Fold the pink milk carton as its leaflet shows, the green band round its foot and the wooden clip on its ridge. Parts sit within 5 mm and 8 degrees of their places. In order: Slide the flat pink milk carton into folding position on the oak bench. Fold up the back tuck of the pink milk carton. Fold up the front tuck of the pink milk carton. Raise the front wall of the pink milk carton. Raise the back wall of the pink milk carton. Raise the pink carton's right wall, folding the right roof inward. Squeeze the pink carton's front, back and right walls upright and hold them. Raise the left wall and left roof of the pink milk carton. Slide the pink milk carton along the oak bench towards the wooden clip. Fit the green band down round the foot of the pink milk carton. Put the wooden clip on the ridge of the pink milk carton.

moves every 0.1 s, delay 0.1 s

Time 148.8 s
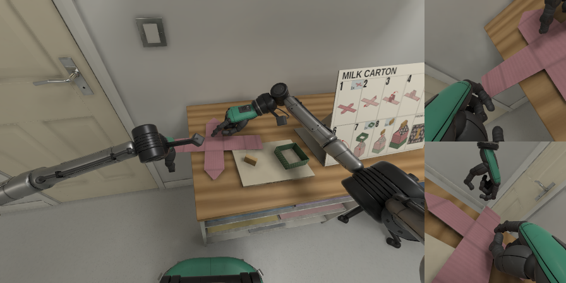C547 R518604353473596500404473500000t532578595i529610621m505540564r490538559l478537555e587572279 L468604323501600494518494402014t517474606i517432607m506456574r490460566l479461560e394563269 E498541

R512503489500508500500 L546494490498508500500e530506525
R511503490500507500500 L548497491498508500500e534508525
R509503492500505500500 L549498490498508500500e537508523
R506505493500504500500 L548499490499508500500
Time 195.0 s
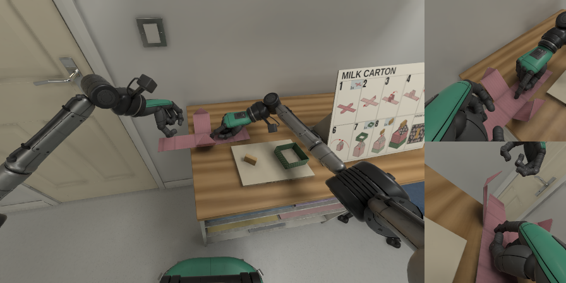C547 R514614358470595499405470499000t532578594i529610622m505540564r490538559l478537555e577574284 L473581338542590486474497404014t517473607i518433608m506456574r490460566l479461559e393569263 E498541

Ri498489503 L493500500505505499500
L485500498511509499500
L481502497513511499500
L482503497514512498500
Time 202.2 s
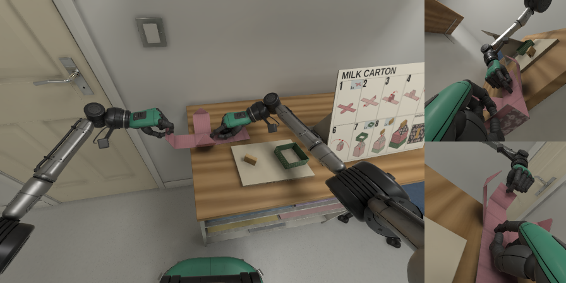C547 R514614358470595499405470499000t532578594i529610621m505540564r490538559l478537555e577574284 L463595351548586518415550488000t518461605i520448608m507455563r490457556l478459551e402578264 E498541

L532488506496504490500e517502515
L528494505498503486500
L523498504499502485500
L515500503499501488500
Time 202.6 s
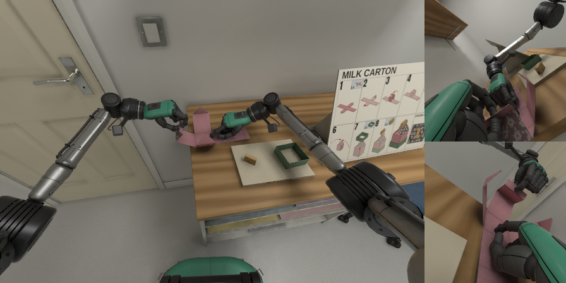C547 R514614358470595499405470499000t532578594i529610621m505540564r490538559l478537555e577574284 L476590352561579511422562489000t518461605i520448608m507455563r490457556l478459551e410580269 E498541

L509500503500501491500
Ri499489503 L505501501
L504503501
L504502501499500502500
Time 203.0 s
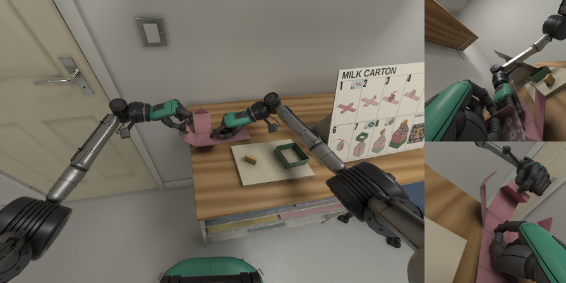C547 R515614358470595500405470499000t532578594i529608622m505540564r490538559l478537555e577574284 L480589353568572510428569490000t518461605i520448608m507455563r490457556l478459551e412581269 E498541

L505499501499500506500
L507495501498501512500t502493497i501508494
L508490502498501516500
L508488503497500517500
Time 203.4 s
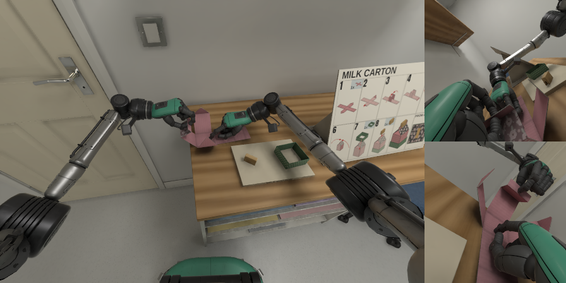C547 R514614358470595499405470499000t532578594i529609621m505540564r490538559l478537555e577574284 L482588353559580508421560489000t519461606i519448608m507455563r490457556l478459551e411577273 E498541

L508488503497500518500
L510490503498500518500
L513491503498500518500
L516493503497500518500
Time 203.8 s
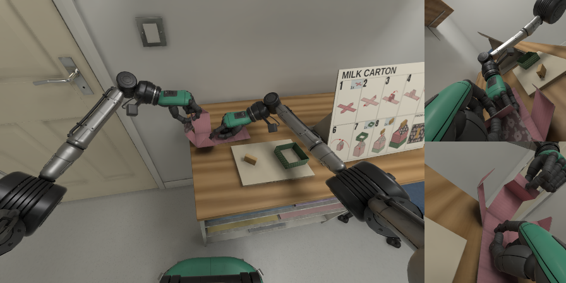C547 R514614358470595499405470499000t532578594i529609621m505540564r490538559l478537555e577574284 L485584354537593505408537487000t519461606i519449607m507455563r490457556l478459551e412569280 E498541

L518494504497500519500
Ri498490504 L522498505498500519500
L525501505498500518500
Ri498491504 L527506505498500518500
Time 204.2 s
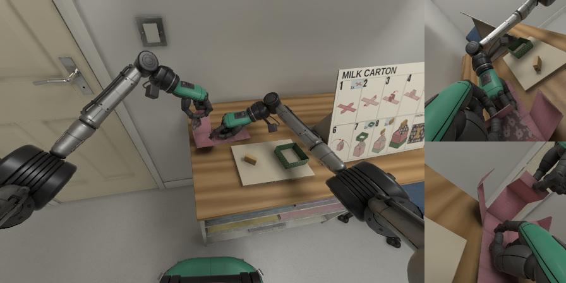C547 R514614358470595499405470499000t532578594i529610621m505540564r490538559l478537555e577574284 L493582355511599501402511486000t519461606i519449607m507455563r490457556l478459551e421560289 E498541

L526509504498500517500e531479517
Ri499491503 L521509503499500514500
Ri499491503 L514506502499500509500t501491496i502508495
L507503501499500504500
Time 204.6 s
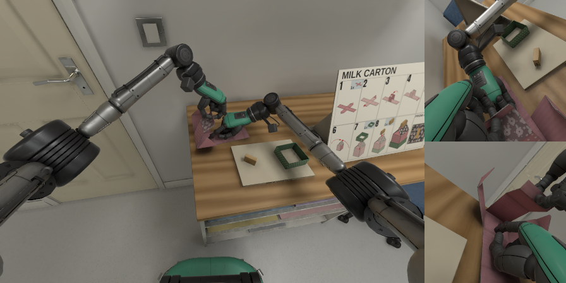C547 R514614358470595499405470498000t532578594i529612621m505540564r490538559l478537555e576574284 L501586356488599498402488486000t519461606i519449607m507455563r490457556l478459551e432553294 E498541

L502501500
Ri498490503 L497499499501500497500
L492497498501500493500
Ri498489503 L485494497501500489500
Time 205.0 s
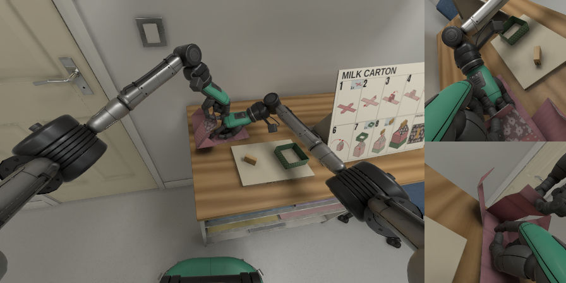C547 R514614358470595499405470498000t532578594i529612621m505540564r490538559l478537555e576574284 L502586356488599498402488486000t519461606i519448608m507455563r490457556l478459551e431554294 E498541

Ri498488503 L479493497502500486500
Ri498487504 L476493497502500484500
L474493497502500483500
Ri498488504 L474495497502500483500
